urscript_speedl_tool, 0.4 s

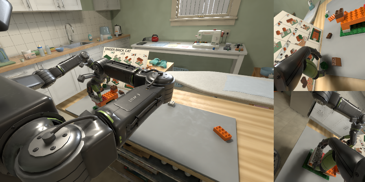R -251 392 618, 2 100 -2, -75 3 66, 57, tips 15 9 124, 24 81 125, 7 81 124, -10 43 56, -22 42 51. L -280 433 900, 3 100 -1, -100 3 4, 45, tips 15 -17 125, 24 -77 125, 7 -77 125, -10 -40 66, -21 -39 60. Base. Camera 490, -3 51 86, 100 6 0

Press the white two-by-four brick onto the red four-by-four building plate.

speedl(in_tool([-0.001, -0.002, 0.005, -0.25, 0.01, 0.00]), a=5) # right
rq_move(143) # right
set_thumb([0.000, 0.000, 0.000]) # right
set_index([0.000, 0.000, 0.000]) # right
set_middle([0.000, 0.000, 0.000]) # right
set_ring([0.000, 0.000, 0.000]) # right
set_little([0.000, 0.000, 0.000]) # right
speedl(in_tool([-0.001, 0.001, 0.001, 0.00, 0.00, 0.00]), a=5) # left
rq_move(136) # left
set_thumb([0.000, 0.000, 0.000]) # left
set_index([0.000, 0.000, 0.000]) # left
set_middle([0.000, 0.000, 0.000]) # left
set_ring([0.000, 0.000, 0.000]) # left
set_little([0.000, 0.000, 0.000]) # left
set_base([0.000, 0.000, 0.000])
